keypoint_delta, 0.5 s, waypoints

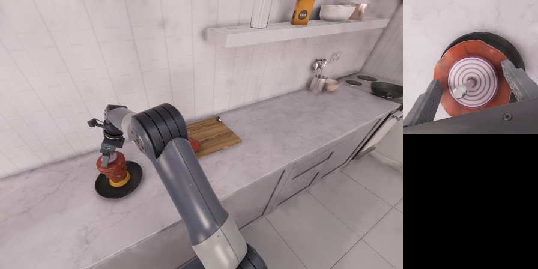R -401 528 498, -44 90 -6, -12 1 99, 81. Base. Camera 701, 0 63 77, 100 0 0

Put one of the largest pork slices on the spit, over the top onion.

R510469501 B500500500
